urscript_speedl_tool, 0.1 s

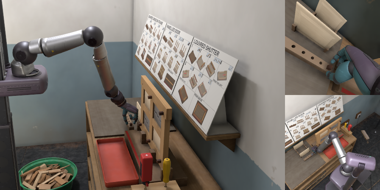R -47 829 1767, 0 100 0, 97 0 23, 15, tips 15 25 124, 15 68 125, 6 43 72, -10 40 64, -21 39 59. Camera 1653, 1 35 94, 100 -3 0

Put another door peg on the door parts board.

speedl(in_tool([-0.050, -0.021, -0.179, -0.57, -0.02, 0.00]), a=5)
rq_move(215)
set_thumb([0.000, 0.000, 0.000])
set_index([0.000, 0.000, 0.000])
set_middle([0.000, 0.000, 0.000])
set_ring([0.000, 0.000, 0.000])
set_little([0.000, 0.000, 0.000])
